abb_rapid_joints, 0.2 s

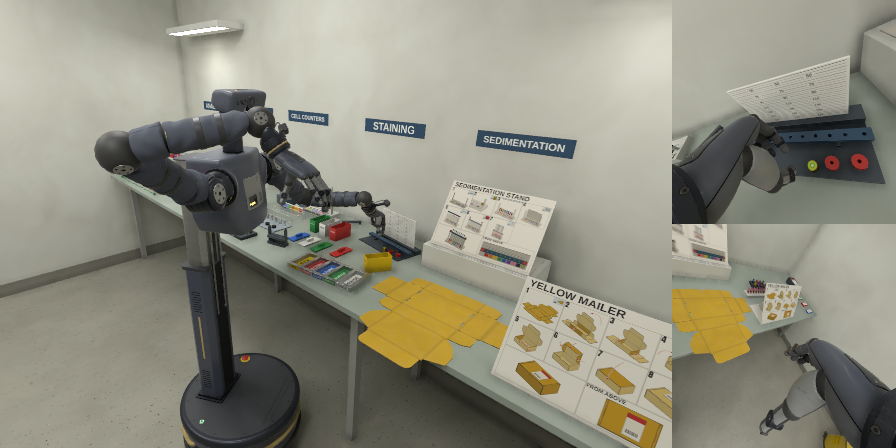R joints 9 120 20 118 110 -69 37, 424 -330 488, 0 0 -100, 100 0 0, 96, tips 15 -12 123, 21 106 124, 4 106 125, -13 107 122, -28 104 102. L joints 17 49 -14 96 15 -88 90, 533 501 95, 19 -5 -98, -26 -97 0, 11, tips 16 -27 124, 16 -62 124, 6 -44 73, -10 -41 65, -21 -39 59. Torso joints 768. Base. Camera 714 -1179 777, -22 91 -36, 97 24 2
T_ROB_R: MoveAbsJ [9.2,120.4,20.4,118.3,109.5,-68.7,37.3], vmax, fine, tool0;
T_ROB_R: g_MoveTo 96.0;
T_ROB_R: Set_thumb [14.9,-12.0,123.1];
T_ROB_R: Set_index [21.1,105.6,124.2];
T_ROB_R: Set_middle [4.0,106.3,125.3];
T_ROB_R: Set_ring [-12.5,106.7,121.6];
T_ROB_R: Set_little [-28.1,104.4,102.2];
T_ROB_L: MoveAbsJ [16.7,49.3,-13.9,95.8,15.1,-87.8,89.8], vmax, fine, tool0;
T_ROB_L: g_MoveTo 10.8;
T_ROB_L: Set_thumb [15.6,-27.1,123.5];
T_ROB_L: Set_index [16.3,-62.4,124.1];
T_ROB_L: Set_middle [5.9,-43.5,73.4];
T_ROB_L: Set_ring [-9.8,-40.6,65.3];
T_ROB_L: Set_little [-21.0,-39.4,59.1];
Set_torso [768.1];
Set_base [0.0,0.0,0.0];

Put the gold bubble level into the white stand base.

T_ROB_R: MoveAbsJ [9.3,120.3,20.4,118.4,109.6,-68.8,37.3], vmax, fine, tool0;
T_ROB_L: MoveAbsJ [20.7,44.8,-16.8,89.5,11.0,-86.4,91.3], vmax, fine, tool0;
T_ROB_L: g_MoveTo 15.2;
T_ROB_L: Set_thumb [14.7,-24.8,124.2];
T_ROB_L: Set_index [14.5,-69.5,125.6];
T_ROB_L: Set_middle [6.1,-43.5,74.1];
T_ROB_L: Set_ring [-9.8,-40.6,66.0];
T_ROB_L: Set_little [-21.1,-39.5,59.8];
Set_base [0.1,0.0,0.0];
